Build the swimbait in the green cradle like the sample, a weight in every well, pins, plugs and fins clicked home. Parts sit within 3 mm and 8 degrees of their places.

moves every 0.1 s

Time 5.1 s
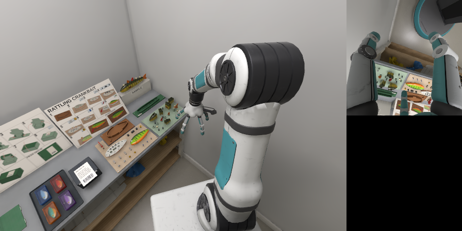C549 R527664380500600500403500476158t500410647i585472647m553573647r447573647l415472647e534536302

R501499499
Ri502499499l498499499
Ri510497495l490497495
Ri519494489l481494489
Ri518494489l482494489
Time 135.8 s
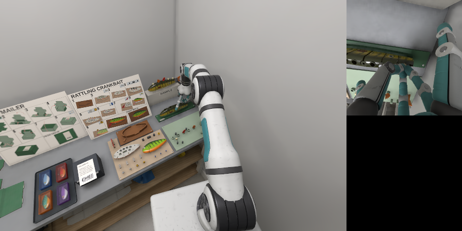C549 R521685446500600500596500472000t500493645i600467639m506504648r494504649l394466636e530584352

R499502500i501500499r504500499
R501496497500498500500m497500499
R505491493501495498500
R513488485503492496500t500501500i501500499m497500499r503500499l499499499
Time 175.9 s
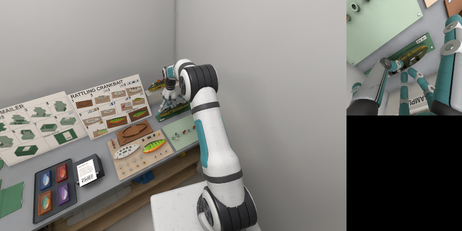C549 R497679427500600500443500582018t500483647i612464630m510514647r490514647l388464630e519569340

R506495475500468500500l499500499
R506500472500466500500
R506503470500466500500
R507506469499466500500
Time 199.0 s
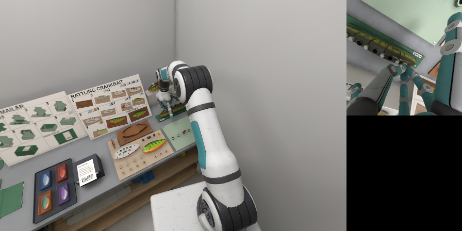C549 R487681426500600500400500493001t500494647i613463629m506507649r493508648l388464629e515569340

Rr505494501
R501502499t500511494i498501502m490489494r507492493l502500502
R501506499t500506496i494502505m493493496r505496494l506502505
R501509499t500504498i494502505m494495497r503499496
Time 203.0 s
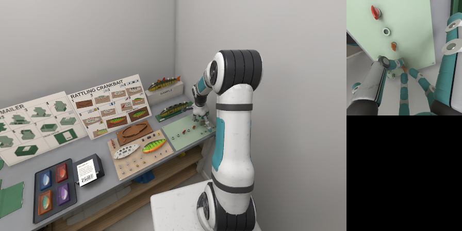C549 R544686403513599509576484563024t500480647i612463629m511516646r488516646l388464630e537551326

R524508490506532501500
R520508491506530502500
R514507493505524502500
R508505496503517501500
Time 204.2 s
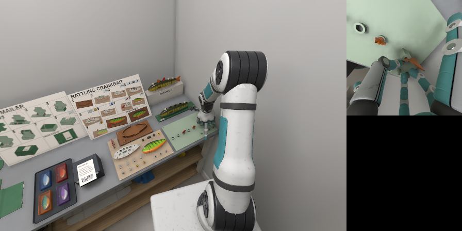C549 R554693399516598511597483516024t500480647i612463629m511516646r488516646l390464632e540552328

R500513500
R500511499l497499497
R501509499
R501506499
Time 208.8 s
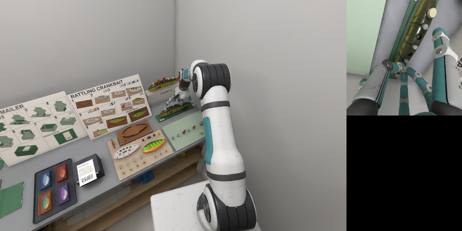C549 R513684440491598517502483598009t500488646i593470644m507510646r492510646l400468640e529569342

R501503499
R501503499
R500503499t500509495i500500499m496495497r504494497l501500500
hold
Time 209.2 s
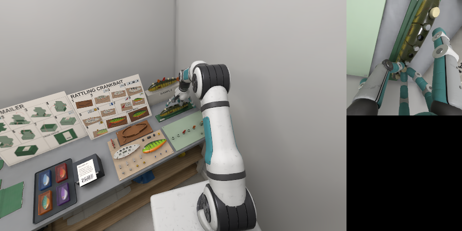C549 R513685440491598517502483598010t500488646i593470644m508510646r492511646l401468641e529570343

Ri499500500
R501499499i496501502r505494496l504501502
Rl506502503
Rt500507496i498501501m497495497r503495497l504501502
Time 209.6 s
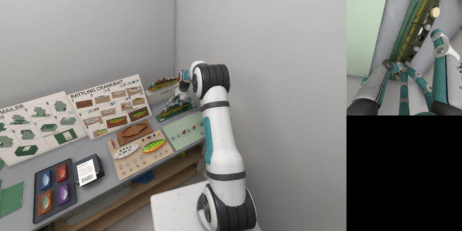C549 R513685440491598517502483598010t500488646i590471645m508510646r492511646l405469642e529570343

Rt500502499i501500499m499498499r501498499l498500499
Rt500499500i503499498m500501500r499500500l496499498
Ri503499499m500501500l496499498
Rt500499500m500501500r499501500
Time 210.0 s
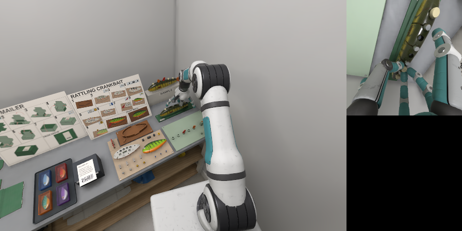C549 R513685440491598517502483598012t500486646i593470644m508512647r491512647l402469641e529569343

Rm501501500r499501500
Rt500498500m501502500r498502500
Rr498502500
Rr498502500
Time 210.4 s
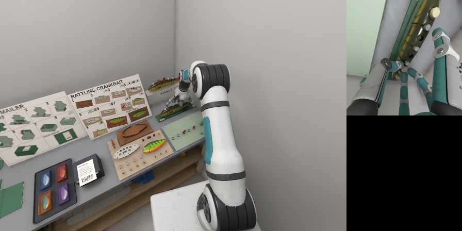C549 R513685440491598517502483598016t500484646i593470644m509513647r490513646l401468640e529569343

hold
R501498499499500499500r499502500
R500496500495500497500
R500493500491500496500t500501500i520494485m499498500r500500501l486495489
R500491501489500495500t500504500m497496500r502497500
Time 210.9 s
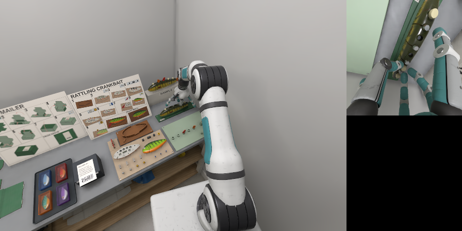C549 R513684440495599510502490599018t500484646i597469641m509513647r489515646l398467638e528572344

R501492500490500495500i516495488m497496500
R501495499494500497500t500504500m497495500r503496500
Rt500504500m497495499r503496500
R501500499t500504500m497495500r503496500
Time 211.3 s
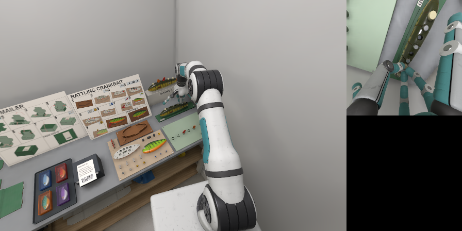C549 R513682439500600500501500600007t500489646i613464629m506508647r492511647l388464630e527577347

R500503500500500500500t500504500m496495502r503496500
R500507500t500504500m496496502r504496500
R501510499t500504500r505495501
R501514498t500502499m497499499r506494501
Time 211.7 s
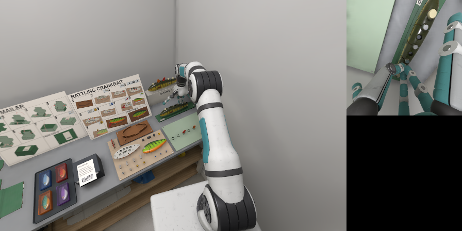C549 R513683441500600501501499600000t500491648i613464629m504503649r492508649l388464630e526578348

R501517497t500512493i499500501m492492495r509491493l501500500
R501519496t500512493i497501502r508492491l502501502
Rt500513493i497501503r508492491l503501502
R502519495i497501503m492493495r508492492l505502504
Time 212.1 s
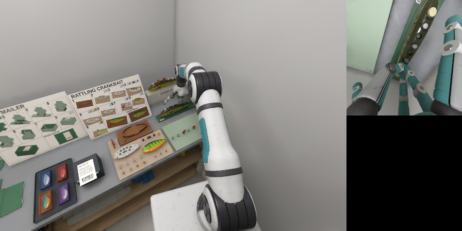C549 R513684442499600502501498600000t500491648i610464631m503500648r493505648l390464631e526579349

Rt500514492i495501504r509492493
Rt500515491i498500502m491492494r509492493l503501503
Rt500516491r510492493l503501502
R501518495t500517490i499501501m491491493r510491492l503501502
R501513495t500518489i499501501m490490492r511491491
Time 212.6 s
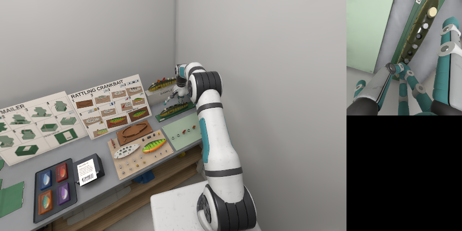C549 R513683442499600502501498600000t500491648i608465634m503500648r493505647l396466636e526579349

R502508495t500519489m489489492r511490491l501500501
R502503496t500519489i499500501m489488491r512490491
R502499496t500519488m488487490r512490490l501500501
R502493493499498499500t500520487r512489490
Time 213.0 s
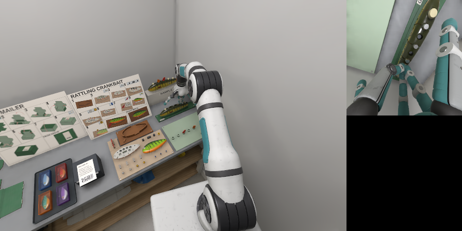C549 R513683440500600501501499600000t500492648i607465635m504502649r493504647l397466637e526578348

R505489489500496500500i500500499m487486489l501500501
R510490479500492500500t500513491i502499498m491491493r508494493l498500499
R517496468500489500500t500501496i504499497m500504499r502503498l494498495
R521501459500487500500t500492499i507498494m505511499r498508500l491497492
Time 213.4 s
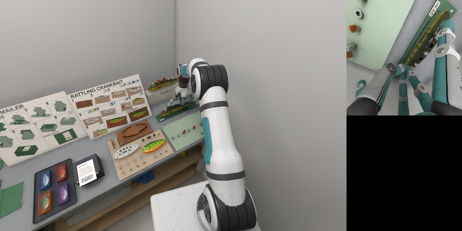C549 R517680431500600500490500599000t500493646i606466636m505503650r493504646l395466636e528568342

R524504454500486500500t500492500i507498494m504509497r498509501
R525506451500485500500m503507498r498506501
R525508451499485500500
R524510454499486500500
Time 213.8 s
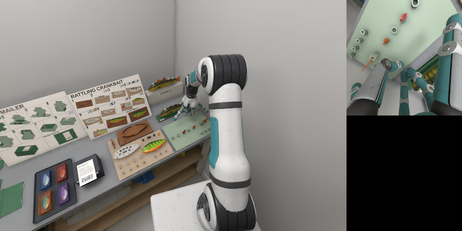C549 R528683411500600501468499595014t500485646i612464630m509512647r491512646l388464629e533555332

R521512459499487500500
R516512468500489500500
R511511479500492499500
R505506490
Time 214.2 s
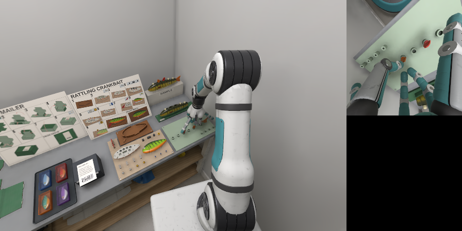C549 R535688397500600501453499588014t500485646i612464630m509512647r491512646l388463629e536551327

R501502497499499500500
hold
hold
R501504499500499500500
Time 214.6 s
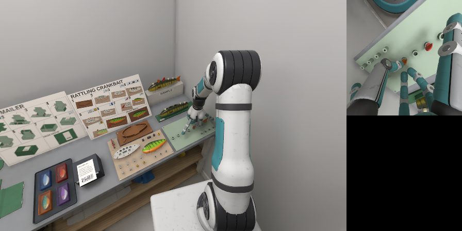C549 R535689396500600500452500588014t500485646i612464630m509512647r491512646l388463629e536551327

R501509499
R500512500
R500512500
R500510499
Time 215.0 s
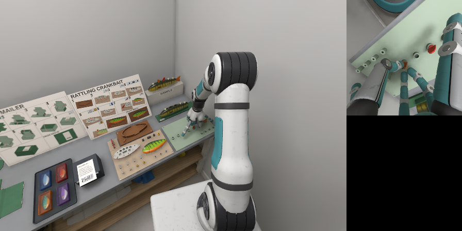C549 R535694396500600500451500587014t500485646i612464630m509512647r491512646l388463629e536554330

R501508499
R501505499
R501503499
hold
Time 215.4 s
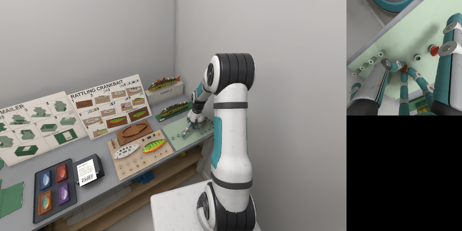C549 R535697396500600500451500587014t500485646i612464630m509512647r491512646l388463629e536555331

hold
Rt500502500m499498499r501499500
Rt500505500m497495499r503497500
Rm497496500
Rt500505500m497496500r503496500
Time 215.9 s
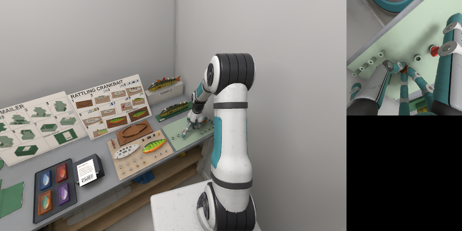C549 R535697396500600500451500587008t500489647i612464630m507509647r493510647l388463629e536555332

Rt500505500m497496500r503496500
Rt500505500m495495502r503496500
Rt500501499m496496501
Rt500506495i499500501m495494494r505494495l502501502
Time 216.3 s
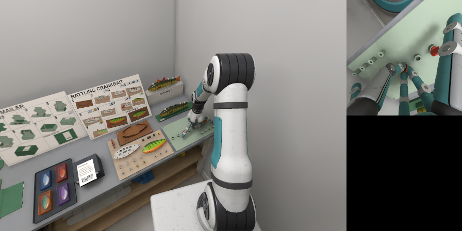C549 R535696397500600500451500587003t500491648i612464630m506507650r493508648l388463629e536555331

Rt500513491i496501503m492490489r508490491l505502504
Rt500517489i493502506m490488487r510488489l506502505
Rt500515490m490488489l506502505
Ri494502505r509488491l506502505
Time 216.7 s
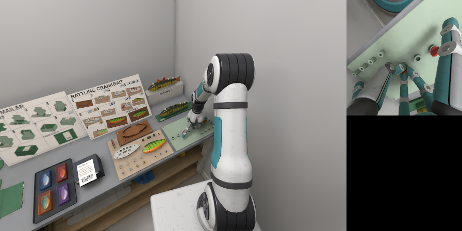C549 R535697396500600500451500587001t500493645i607465635m506507647r494507646l393465634e536555331

Rt500514491i494502505m490488491l506502505
Ri494502505l506502504
Rl506502504
R500497499i498501501l507502504
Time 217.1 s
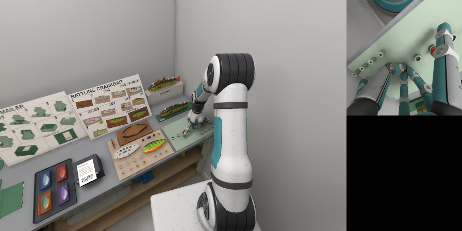C549 R535697396500600500451500587001t500493645i600467640m506507647r494507646l400468639e536555331

R500487500l507502504
R499476501i499500501l507502504
R494467505i496501502m490489491l506502503
R488463510
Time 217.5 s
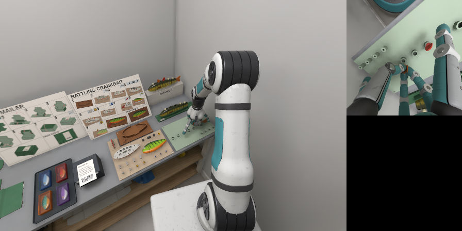C549 R533688398500600500451500587001t500493645i598468641m506507647r494507646l408470644e535551327

R478466519
R470473527i497501502m491489491
R464483532i496501502
R461491533
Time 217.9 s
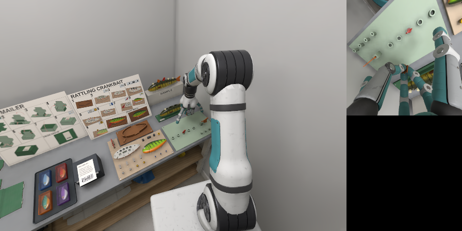C549 R521676409500600500451500587001t500493645i593470644m506507647r494507646l410471645e530552328

R460497534
R461501534
R464505532501501501500i498501500r509487491
R467507529
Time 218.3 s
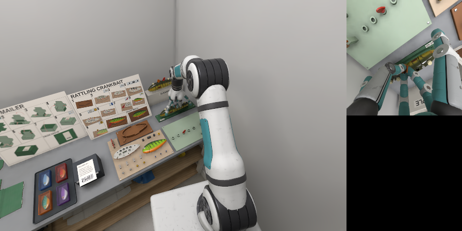C549 R506676422500600499451501587001t500493645i591470645m506507647r494507646l410471645e523563337

R476508521
R485509513
R494505505
R499501501t500515491m491490492r509487490
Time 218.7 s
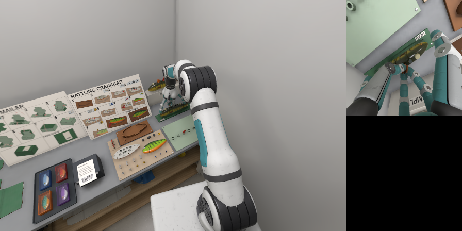C549 R496680430500600500452500588001t500493645i589471645m506507647r494507647l410471645e519571342

hold
hold
hold
hold
R502501499
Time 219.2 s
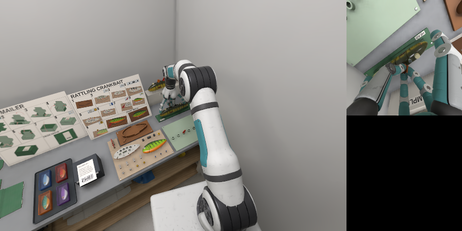C549 R496680431500600500452500588001t500494646i589471645m506507647r494507647l410471645e519571342

R502503499
R501504499
R501503499
R501503500t500515490m492490493r510486489
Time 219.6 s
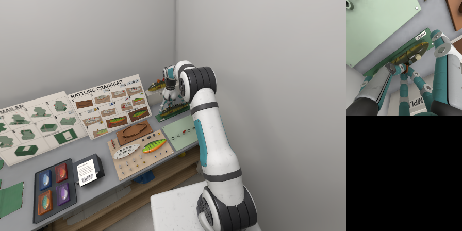C549 R496682431500600500452500588001t500494646i589471645m506507647r494507647l410471645e519572342

R501503500
R501502499
hold
hold
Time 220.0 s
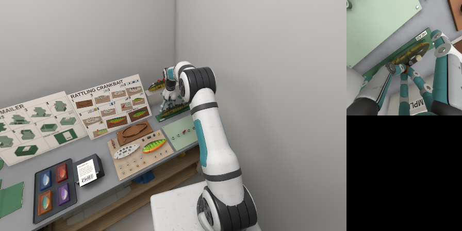C549 R496683431500600500452499588001t500494646i589471645m506507648r494507646l410471645e519572343

hold
R501500499t501524481i503499499m486483485r515479481l498499499
R501501499t501534467m479474474r521471469
R501504499t501535465i501500500m479473472r521470467l499500500
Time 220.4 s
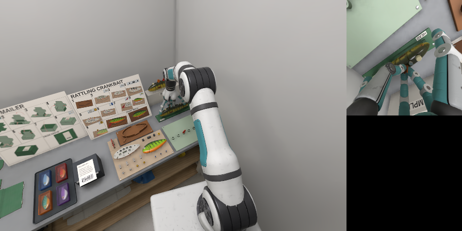C549 R496683431499600500452499588000t500495645i591470644m505507647r495507646l409470644e519572343

R501508499i499500501l501500501
R501512499t501534467l502501501
R501515499i498501501m479471468r521472470
R501517499
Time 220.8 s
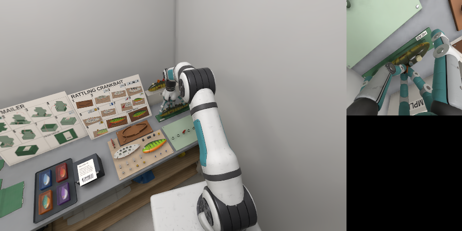C549 R496684432499600501452499588000t500495645i590471645m505507647r495507646l411471645e518573345

R501519499499500499500
hold
R501520499
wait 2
R501515499
